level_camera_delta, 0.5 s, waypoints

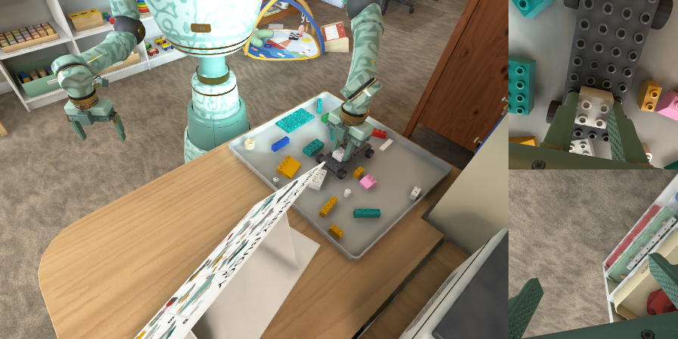R -452 620 695, 0 100 0, 100 0 -2, 110. L 253 606 617, 0 100 0, 64 0 -77, 30. Base. Camera 1440, 1 74 67, 100 -1 0

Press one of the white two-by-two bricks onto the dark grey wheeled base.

R501500499500500500500 L501501502499499500515 B500500499
